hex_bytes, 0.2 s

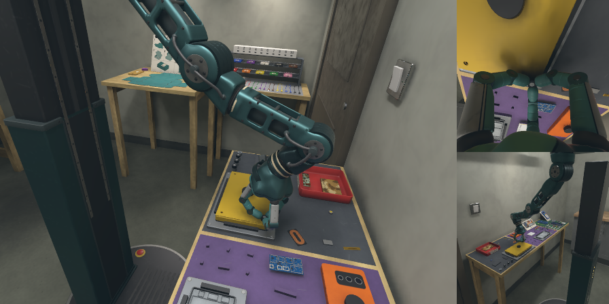R 115 434 458, 0 100 -1, 91 0 -41, 11, tips 0 -15 135, 11 6 136, -11 7 136. Base. Camera 1305, 3 48 88, 100 -6 0

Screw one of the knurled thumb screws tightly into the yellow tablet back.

8008008007F2800D58FFF800800800800800800800800800800800800
